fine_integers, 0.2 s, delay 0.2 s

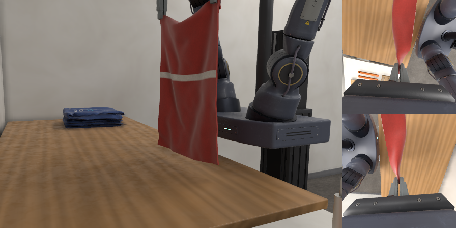R 362 -96 1306, 0 0 -100, 99 16 1, 4. L 320 179 1306, 0 0 -100, -99 -16 0, 4. Base. Camera 795 895 1086, -43 -90 -12, -90 43 1
36194,-9581,130561,20395,23867,76,388,31991,17937,130642,23869,-20404,17,407,0,0,0

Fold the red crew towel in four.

32273,-11281,129096,22148,22295,59,0,32220,16647,129161,22305,-22139,-65,0,0,4,1
